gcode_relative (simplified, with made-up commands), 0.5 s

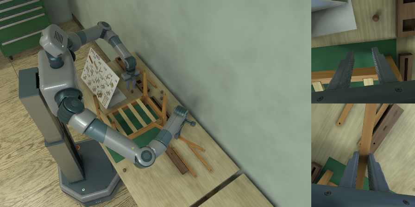R 642 -308 973, 1 -1 -100, -76 -65 0, 19. L 465 216 914, -5 -2 -100, 95 30 -6, 40. Base. Camera 233 -1068 2448, 19 57 -80, 95 -30 2

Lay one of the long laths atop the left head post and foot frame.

T1 G91 G1 X-62.6 Y53.9 Z75.3 A-0.2 B-0.3 C20.8 S0.0
T2 G91 G1 X48.9 Y102.9 Z-20.1 A0.6 B-1.3 C0.7 S40.2
